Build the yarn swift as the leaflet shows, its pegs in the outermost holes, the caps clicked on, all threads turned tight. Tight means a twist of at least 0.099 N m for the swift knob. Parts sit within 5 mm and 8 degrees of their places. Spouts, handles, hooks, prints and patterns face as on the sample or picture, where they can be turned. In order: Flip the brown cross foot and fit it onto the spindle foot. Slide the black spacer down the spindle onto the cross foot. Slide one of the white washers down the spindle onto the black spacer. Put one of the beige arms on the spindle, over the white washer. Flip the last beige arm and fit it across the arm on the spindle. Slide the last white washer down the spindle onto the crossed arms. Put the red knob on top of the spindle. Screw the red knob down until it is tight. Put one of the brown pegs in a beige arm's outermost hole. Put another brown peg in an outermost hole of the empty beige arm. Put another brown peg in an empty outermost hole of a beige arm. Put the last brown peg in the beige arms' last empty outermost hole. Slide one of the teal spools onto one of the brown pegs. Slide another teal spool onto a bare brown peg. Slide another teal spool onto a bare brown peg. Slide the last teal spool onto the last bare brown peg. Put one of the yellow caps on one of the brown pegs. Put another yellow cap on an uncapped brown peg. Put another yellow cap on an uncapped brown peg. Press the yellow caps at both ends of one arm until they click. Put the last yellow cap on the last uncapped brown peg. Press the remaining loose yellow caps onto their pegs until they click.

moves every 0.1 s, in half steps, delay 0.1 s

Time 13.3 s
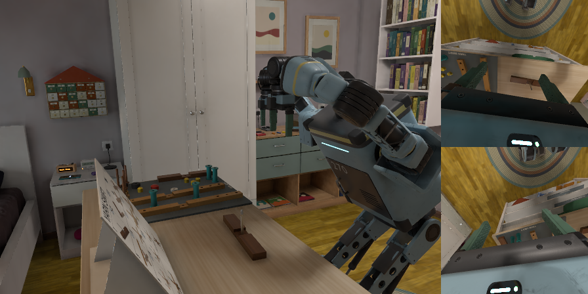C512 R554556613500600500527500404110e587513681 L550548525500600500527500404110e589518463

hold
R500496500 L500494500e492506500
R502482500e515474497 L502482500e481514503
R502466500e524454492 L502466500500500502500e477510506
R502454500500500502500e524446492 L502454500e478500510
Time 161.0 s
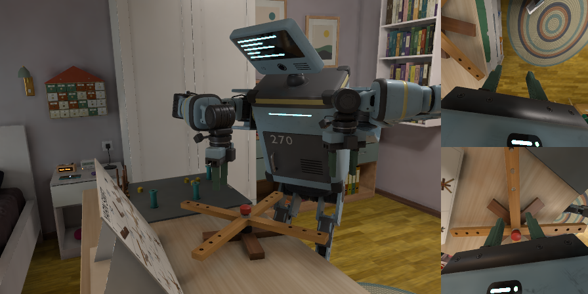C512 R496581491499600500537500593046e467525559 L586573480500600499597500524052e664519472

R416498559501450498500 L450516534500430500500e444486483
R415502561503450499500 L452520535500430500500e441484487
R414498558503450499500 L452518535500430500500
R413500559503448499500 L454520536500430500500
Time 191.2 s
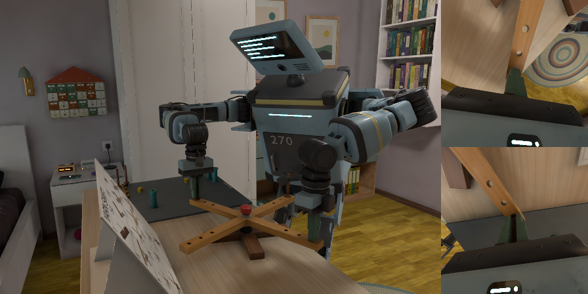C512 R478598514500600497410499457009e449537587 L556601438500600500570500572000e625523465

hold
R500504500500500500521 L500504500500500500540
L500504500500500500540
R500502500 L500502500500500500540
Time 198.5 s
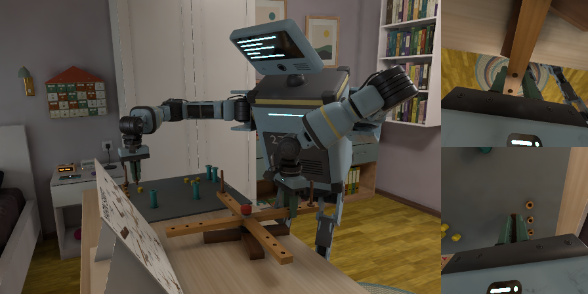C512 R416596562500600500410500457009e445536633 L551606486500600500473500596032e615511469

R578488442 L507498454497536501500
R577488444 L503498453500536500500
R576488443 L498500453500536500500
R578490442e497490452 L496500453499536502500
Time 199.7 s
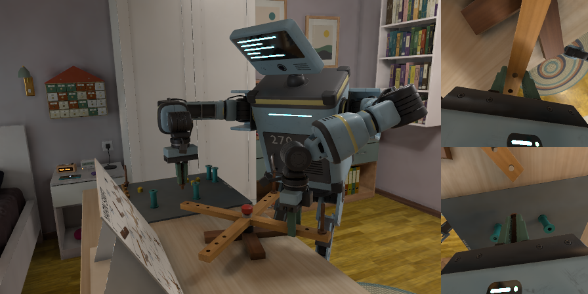C512 R466589525500600500410500457009e445533599 L547606457501600500554500584032e618521466

R539518471e512506462 L478498475499524502500
R520520485 L486500485502516501500
R507510493 L493498493
hold
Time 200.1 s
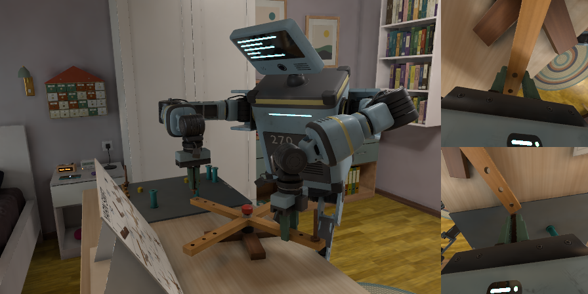C512 R476591518500600501410500457009e448534590 L543606451501600499569500572032e614523466

hold
hold
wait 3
R499500502
hold
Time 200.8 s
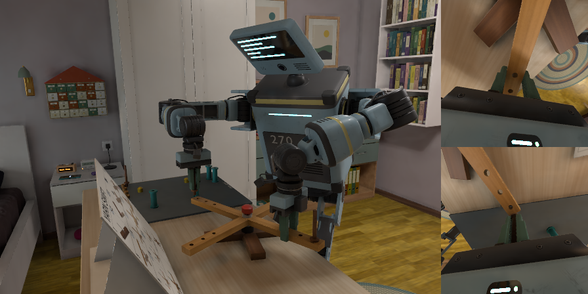C512 R476592518500600500410500457009e448534589 L543606451501600499570500572032e613523466

hold
hold
L500498500499500502514
hold
hold
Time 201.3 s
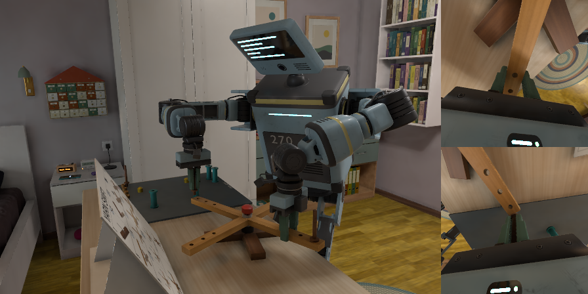C512 R476592518500600500410500457009e448534590 L543606451500600499570500571036e614523466

hold
L499488502
L500462500
L500432500
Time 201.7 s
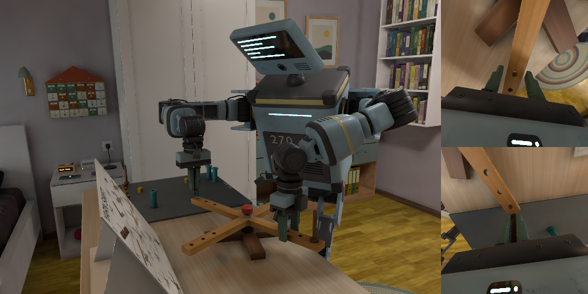C512 R476592518500600500410500457009e448534590 L543605451500600499570501572046e614523466

L502412501
L505404496
L512404489503500499500
L528430473e527466506
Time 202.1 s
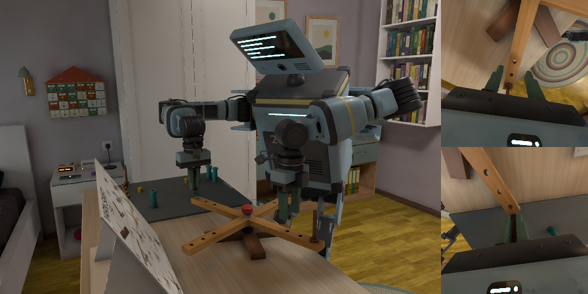C512 R476592518500600500410500457009e448534590 L543587451500600499570501572046e617515467

L551468450e542486499
L559496441500500500500
L550506452
L529502471
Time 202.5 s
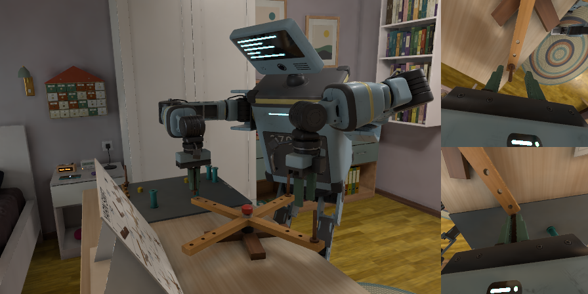C512 R476592518500600500410500457009e448534590 L553578442500600500570500572046e625512467

L512500489500500500500
R499500502
hold
hold
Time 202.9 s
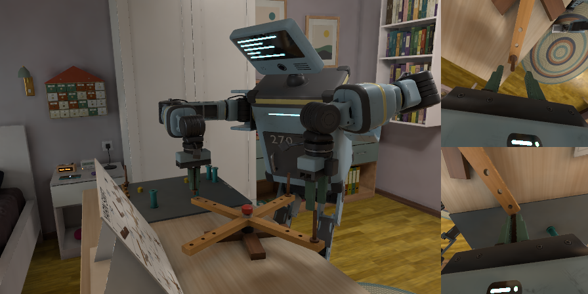C512 R476592518500600500410500457009e448534590 L556579438500600500570500572046e628513467

hold
L498500499500500500460
L498500499500500500460
L500500500500500500460
hold
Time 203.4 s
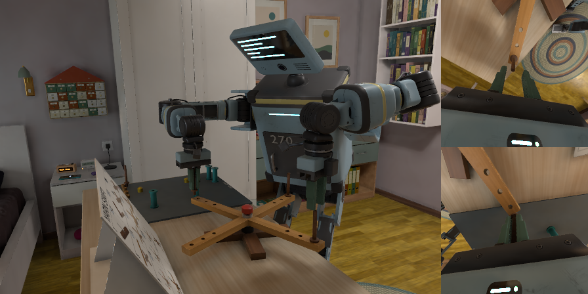C512 R476592518500600500410500457009e448534590 L556579438500600500570500572026e627513467

hold
hold
R507502493 L498504499
R520504477 L496510495
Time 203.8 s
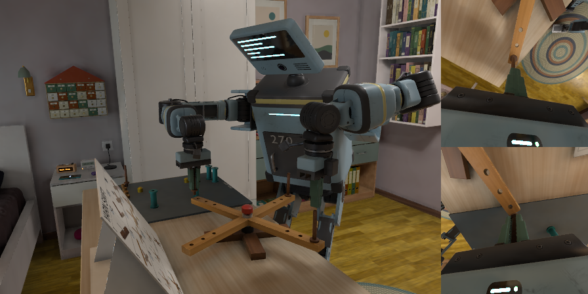C512 R476592518500600500410500457009e448534590 L556579438500600500570500572000e628513467

R522506474 L497512493
R512508486 L499508494
R503510499 L500504500
R499510504 L499502502
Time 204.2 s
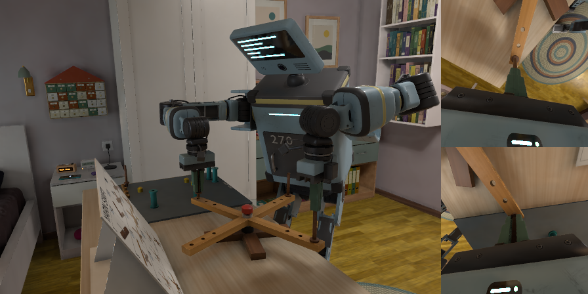C512 R479593514500600501410500457009e450534585 L556581437500600500570500572000e627514467

R499510504
R500510500 L500504500
R501514498 L500506500
R500520500 L500510500
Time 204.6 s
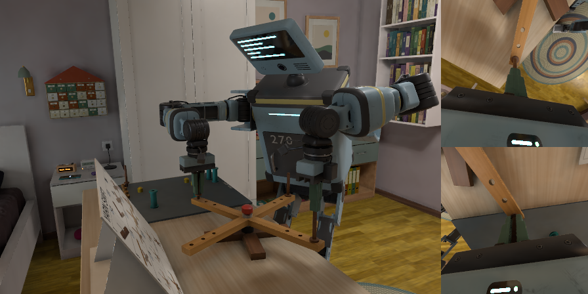C512 R479595515500600500410500457009e449535586 L556581437500600500570500572000e627514466

R500524500 L500514500
R500526500 L500518500
R500524500 L501520498
R498518499 L501518498
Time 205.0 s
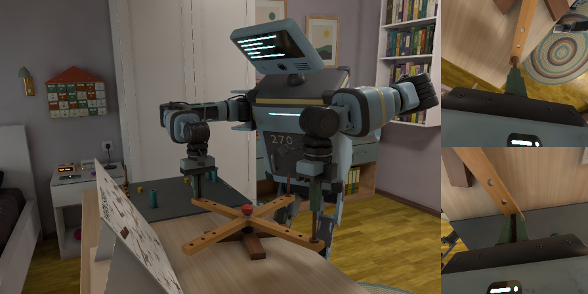C512 R479598515500600500410500457009e450537585 L556581437499600500570501572000e627514466

R498516499
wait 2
R498522499 L501522498
R498530499 L501528498
R498536499 L501532498
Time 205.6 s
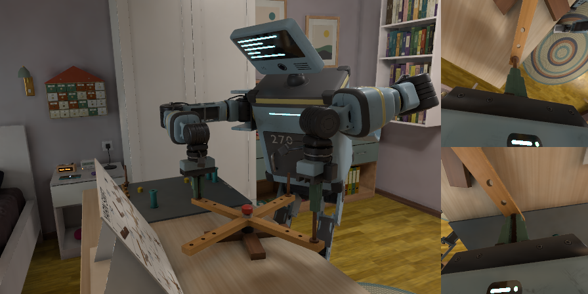C512 R479598515500600500410500457009e450537585 L556581437499600499570501572000e627514466

R498542499 L499538497
R499542497 L499540497
R499538497
R499530497 L499536497
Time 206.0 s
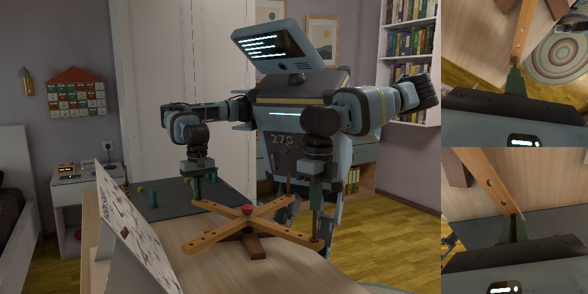C512 R479599515501600499410500457009e450538585 L556581437498600499570502572000e627514466

R499520497 L499528497
R498510499 L501516498
R498502499 L500504500
R500502500 L500502500
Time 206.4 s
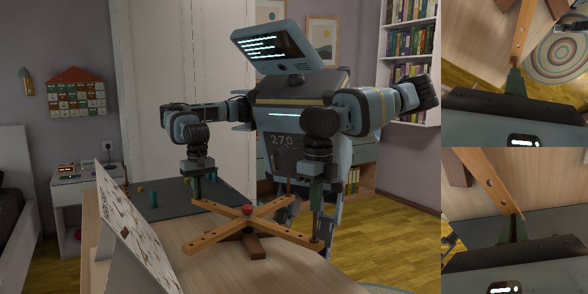C512 R479598515500600500410500457009e450538585 L556581437500600500570501572000e627514466

R500502500 L500500500
hold
hold
hold
hold
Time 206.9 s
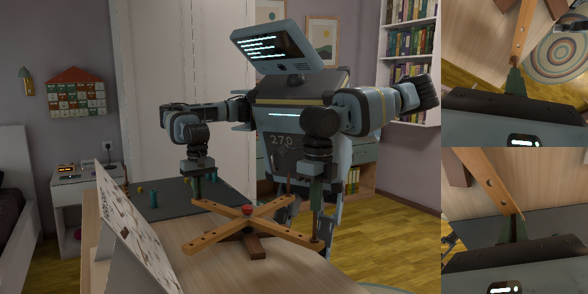C512 R479598515500600500410500457009e449537585 L556581437500600500570500572000e627514466

hold
R501502498
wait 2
R500502500500500500521 L500502500500500500540
L500502500500500500540
L500502500500500500540
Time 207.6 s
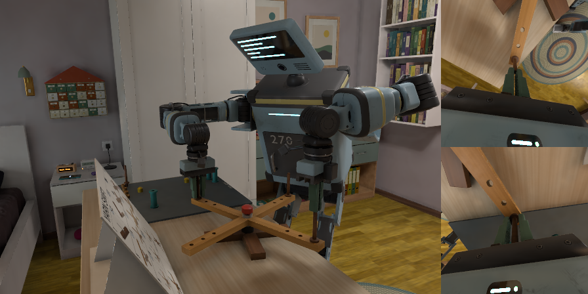C512 R479598515500600500410500457026e450537585 L556581437500600500570500572012e627514466

R500502500 L500502500500500500533
hold
hold
R500492500 L498498506500496500500
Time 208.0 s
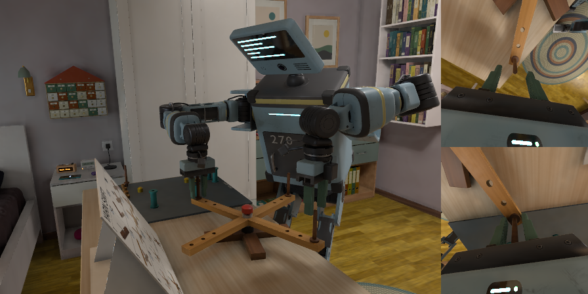C512 R479598515500600500410500457030e450537585 L556581437500600500570500572052e627514466

R500466500 L496486524500488500500
R499436502e499466504 L491482545500474500500e503476509
R494412505e499454509 L486492570500454500500e500470510
R485404514e496454519 L483506588501440498500e496476509
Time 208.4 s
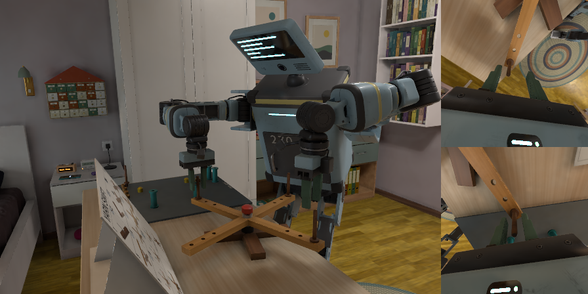C512 R479589515500600500410500456030e449534586 L554578444499600500559501581052e628511467

R468410529 L482512594501434498500e490474510
R450430545 L482516594501432498500
R434456561 L480510593500434500500
R425482570 L482510594500434500500
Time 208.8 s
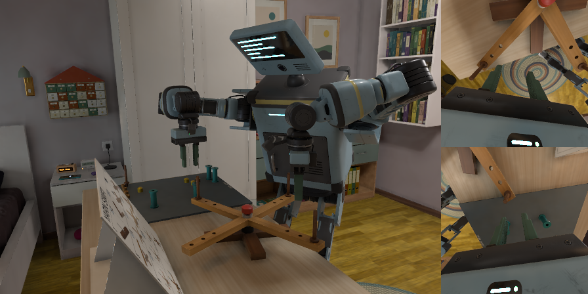C512 R471571522500600500410500456030e448526593 L550581464500600500514500599052e626506469

R423500573 L482512594501432498500
R422508572 L481514591503432499500e459470521
R422514572501500498500 L482518590502434501500
R423514573 L482524587500434500500
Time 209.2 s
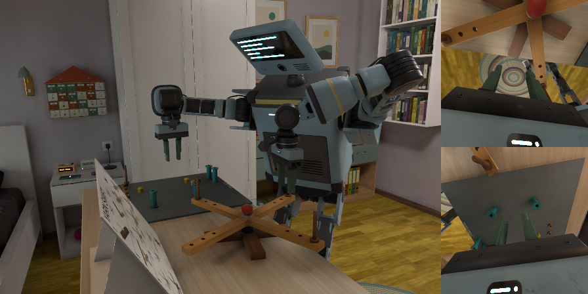C512 R454571538500600500410500456030e444528611 L546583484500600500466500594052e619500473

R423514573 L482538582501434498500
R422514572e506508569 L485546568500446500500
R422514572e509506564 L492546540500470500500
R423512571 L498536518
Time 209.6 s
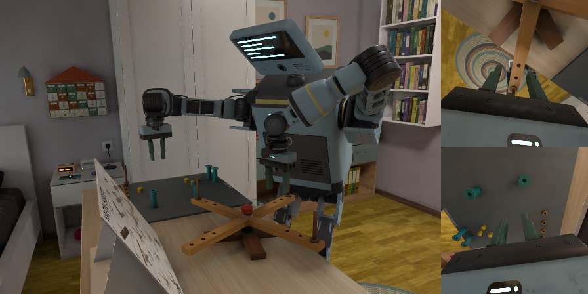C512 R437574554501600500410500456030e444531628 L543592500500600500430500572052e607496478

R423514573 L499522504
R423514573
R422510572
R420512574 L500498500
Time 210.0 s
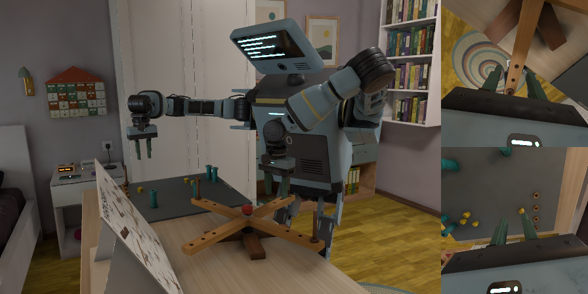C512 R420577570500600500410500456030e447533640 L543595501500600500429500571052e603497479

R423514573
R424514572500500500500
R424516569
R434522561
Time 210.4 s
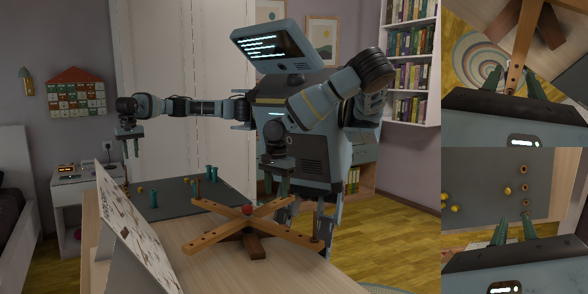C512 R403580586500600500410500456030e449534646 L543595502500600500429500571052e603497479

R455530542
R475528522
R490516508
hold
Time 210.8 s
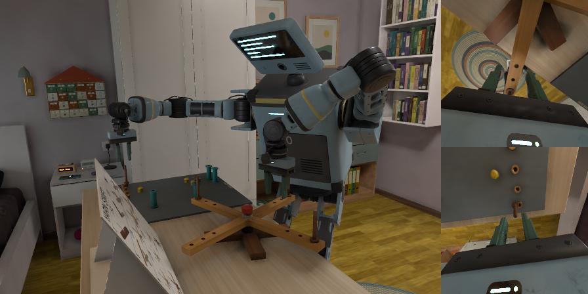C512 R394585594500600500410500456030e449535647 L543595502500600500429500571052e603497479

hold
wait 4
R501498498
hold
hold
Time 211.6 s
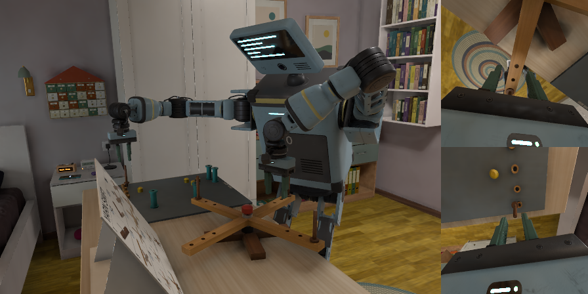C512 R394585593500600500410500456030e449535647 L543595502500600500429500571052e603497479

hold
R498520503501500498500 L498524503
R495544504 L495548507500498500500
R496568502 L497554505
R500578500 L497540501
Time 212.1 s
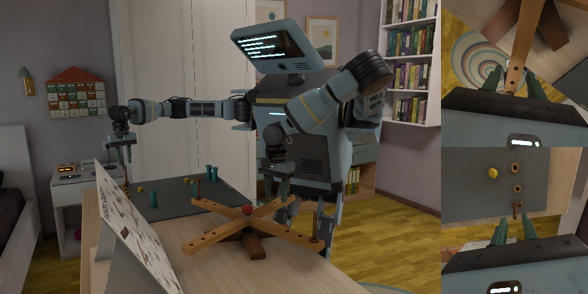C512 R394589594500600500410500457030e449536647 L542600502500600500429500570052e601500478

R502572501 L500522500
R502556501 L500506500
R502542501
R501530503
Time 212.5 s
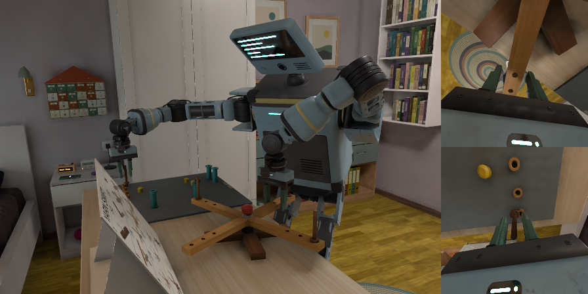C512 R394604594500600500410501457030e449539646 L542606502500600500429500570052e598503478

R500514500
R500504500
hold
hold
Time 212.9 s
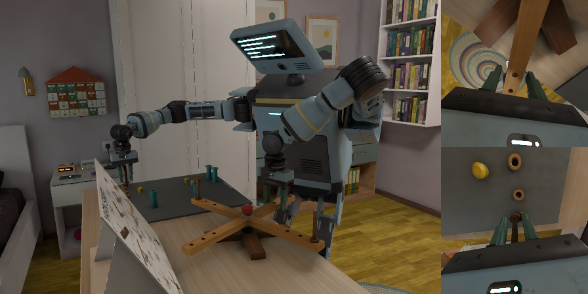C512 R394608594500600500410500457030e449540646 L542606502500600500429500570052e598503478

R500500500500500500470 L500500500500500500471
hold
hold
hold
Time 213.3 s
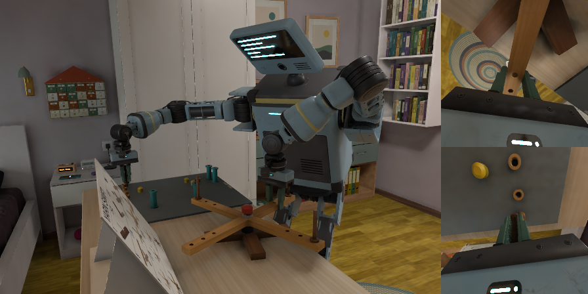C512 R394608594500600500410500457009e449540646 L542606502500600500429500570032e598503478

hold
hold
R505488496 L503500495500504500500
R512468489 L510500490500512500500
R528454473 L517502478500522500500
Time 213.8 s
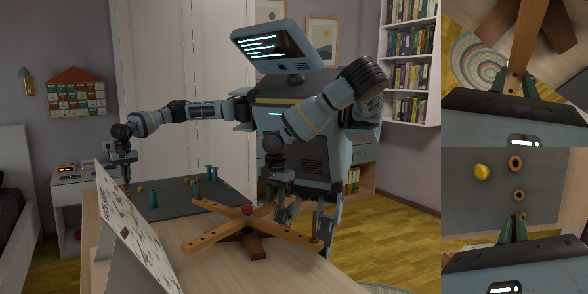C512 R395607593500600500410500457009e449539646 L543606502500600500430500572032e599503478

R548458455 L523502470500530500500
R562468441 L525500464500536500500e543516476
R570478434 L525500459500538500500e552528470
R572484430 L522500457500538500500
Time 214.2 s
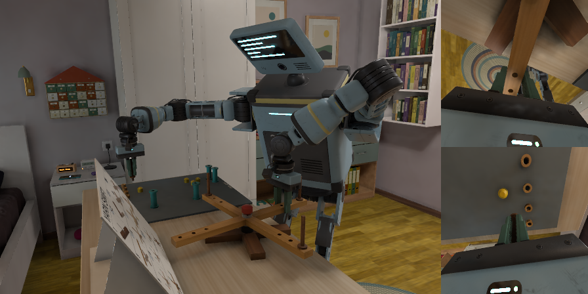C512 R406598583500600500410500457009e449538647 L548606495500600500449500586032e606505474

R572486430 L519500458500536500500
R573490432 L515500457500536500500
R572490433 L512500455500536500500
R573490432 L507500454500536500500
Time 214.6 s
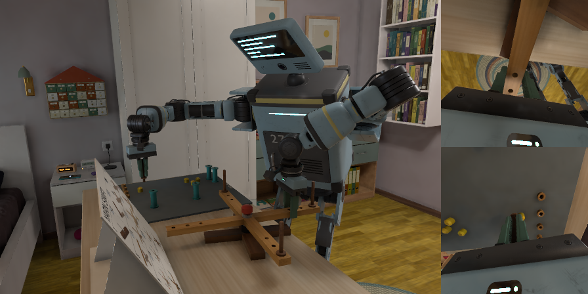C512 R421596568501600500410501457009e447538642 L552606486500600501476499597032e615510469

R573490431500500500500e488496453 L506500453499536502500
R572490433 L503500453499536502500
R572488433 L498500453500536500500
R573490432 L494500452500538500500
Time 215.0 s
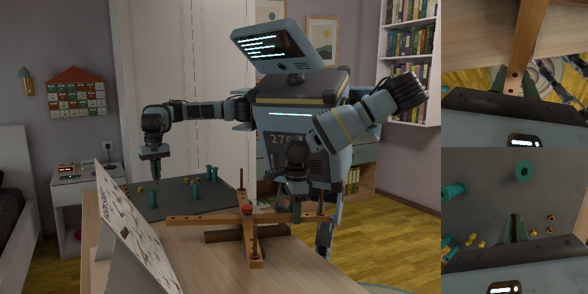C512 R437593554501600501410501457009e445538632 L553606476500600501504499600032e620513468

R573490432499500502500 L491500453499538502500
R573490431 L488500453499536502500
R573490432e500494425 L484500455499536502500e491508499
R572490430e504490420 L482498456499536502500
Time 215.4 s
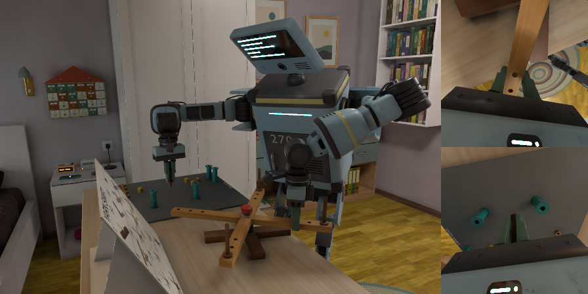C512 R454591539500600500410500457009e444539617 L551606465500600501532499595032e621517466

R571488432 L478498458499536502500
R571492435 L475500459499536502500
R570494434 L472498459499536502500
R558506447 L474500468501532503500
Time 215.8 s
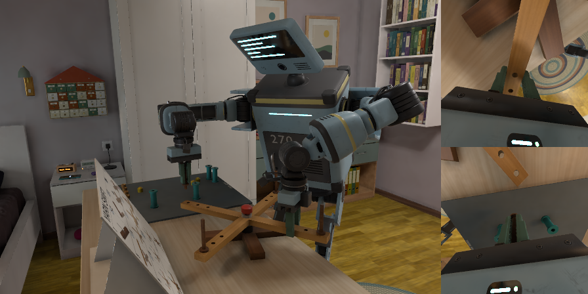C512 R469589524501600501410501457009e445537600 L546606456501600500557499582032e617519466

R538518465 L478500475501524503500
R520520482 L486498485499516502500
R507512493
L498498499502500501500
